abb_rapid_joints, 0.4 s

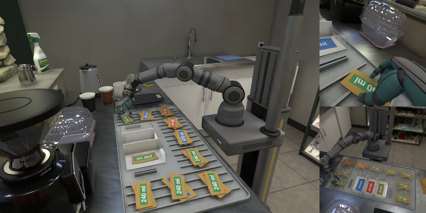R joints 26 59 -9 50 54 70 -60, 599 -159 24, -14 38 -91, 94 33 -1, 26, tips 13 13 105, 13 65 105, 5 37 62. Torso joints 496. Base. Camera 632 835 509, -20 -89 -40, -97 24 -3
MoveAbsJ [26.3,59.4,-9.2,50.3,53.8,70.5,-60.4], vmax, fine, tool0;
g_MoveTo 25.6;
Set_thumb [13.2,12.8,104.5];
Set_index [13.0,65.4,105.4];
Set_middle [5.2,36.8,62.0];
Set_torso [496.3];
Set_base [0.0,0.0,0.0];

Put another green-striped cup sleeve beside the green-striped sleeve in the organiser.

MoveAbsJ [27.2,62.2,-8.7,46.3,54.0,73.3,-58.2], vmax, fine, tool0;
g_MoveTo 6.9;
Set_thumb [13.4,24.7,102.5];
Set_index [14.1,54.2,103.4];
Set_middle [5.2,36.8,59.5];
